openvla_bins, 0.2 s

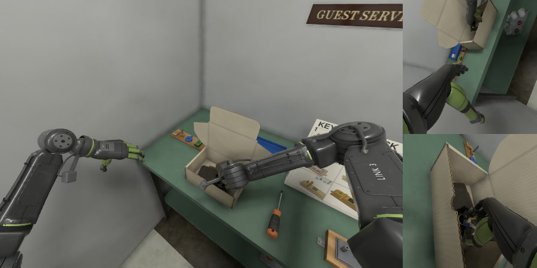R 100 200 657, 20 71 68, -25 -63 74, 17, tips 17 25 107, 17 68 106, 6 45 63, -10 43 56, -22 42 51. L -297 117 586, -8 58 81, -93 25 -27, 96, tips 15 21 118, 21 -114 119, 4 -115 120, -12 -115 117, -27 -107 100. Base. Head -12 40. Camera 1454, 0 -77 -64

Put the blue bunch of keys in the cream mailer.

128 128 128 128 128 128 5 128 125 130 127 132 129 128 128 128 128 128 128 128 128 128 128 128 128 128 128 128 255 128 128 128 128 128 128 128 128 128 128 128 128 128 128 128 128 128 128 128 128
